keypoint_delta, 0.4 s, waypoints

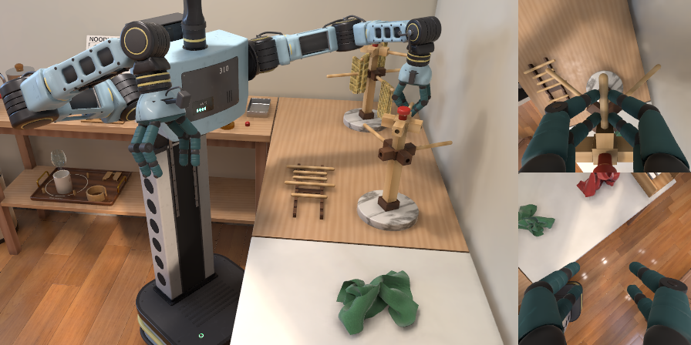R -160 466 776, 17 92 -35, -71 -14 -70, 66, tips 19 -41 131, 19 41 131, -19 41 131, -19 -41 131. L 425 583 1281, 1 100 2, 88 0 -47, 8, tips 18 11 131, 19 -13 130, -19 -12 131, -19 12 131. Base. Camera 897, 0 53 85, 100 0 0

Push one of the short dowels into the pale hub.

R500500500503500504497499497i500501500m500500500r500500500 L500483506508499492492500501t500506500i500494500m500494500r500506500 B500500500
